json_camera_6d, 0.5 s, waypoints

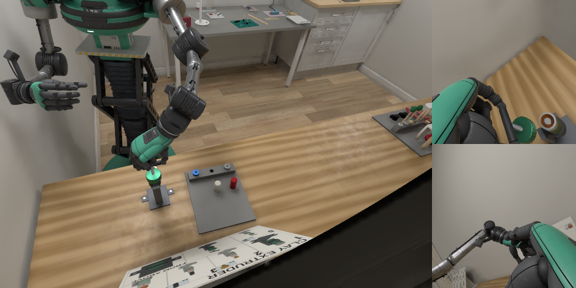R -389 -160 645, 95 -12 28, 30 34 -89, 96, tips 15 -12 123, 21 106 124, 4 106 125, -13 107 122, -28 104 102. L -178 54 625, -6 68 73, 94 -21 28, 33, tips 16 -15 124, 15 -80 126, 7 -45 63, -10 -43 56, -22 -42 51. Camera 737, 7 -68 -73
{"right": {"position": [-0.389, -0.160, 0.645], "rotation": [-0.013, -0.931, -0.366, 0.304, 0.345, -0.888], "gripper": 0.096, "thumb": [0.015, -0.012, 0.123], "index": [0.021, 0.106, 0.124], "middle": [0.004, 0.106, 0.125], "ring": [-0.013, 0.107, 0.122], "little": [-0.028, 0.104, 0.102]}, "left": {"position": [-0.178, 0.054, 0.625], "rotation": [-0.346, -0.700, 0.624, 0.936, -0.213, 0.280], "gripper": 0.033, "thumb": [0.016, -0.015, 0.124], "index": [0.015, -0.080, 0.126], "middle": [0.007, -0.045, 0.063], "ring": [-0.010, -0.043, 0.056], "little": [-0.022, -0.042, 0.051]}}

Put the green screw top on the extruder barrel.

{"right": {"position": [-0.389, -0.160, 0.645], "rotation": [-0.013, -0.932, -0.363, 0.304, 0.342, -0.889], "gripper": 0.096, "thumb": [0.015, -0.012, 0.123], "index": [0.021, 0.106, 0.124], "middle": [0.004, 0.106, 0.125], "ring": [-0.013, 0.107, 0.122], "little": [-0.028, 0.104, 0.102]}, "left": {"position": [-0.184, 0.042, 0.635], "rotation": [-0.347, -0.700, 0.624, 0.936, -0.213, 0.281], "gripper": 0.018, "thumb": [0.017, -0.036, 0.120], "index": [0.017, -0.059, 0.122], "middle": [0.007, -0.045, 0.063], "ring": [-0.010, -0.043, 0.056], "little": [-0.022, -0.042, 0.051]}}
